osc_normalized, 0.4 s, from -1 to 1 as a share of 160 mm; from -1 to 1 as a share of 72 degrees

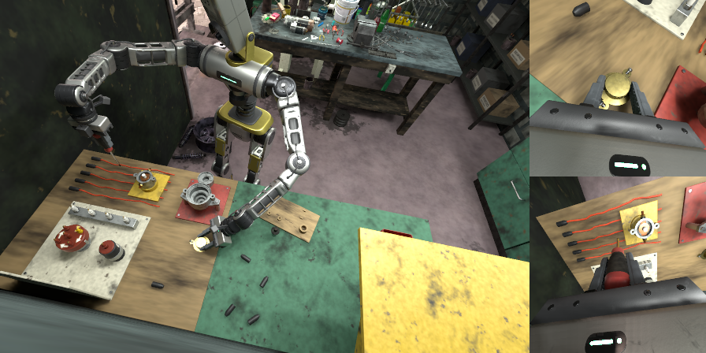R 560 -249 271, 0 0 -100, -30 96 0, 29. L 632 198 25, 56 -56 -61, -70 -71 0, 43. Base. Camera 835 490 996, -52 -19 -83, -47 88 9

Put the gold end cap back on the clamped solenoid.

[0.000, 0.000, 0.000, 0.000, 0.000, 0.000, 1.00, 0.000, -0.003, 0.045, 0.000, 0.000, 0.000, 0.40, 0.000, 0.000, 0.000]
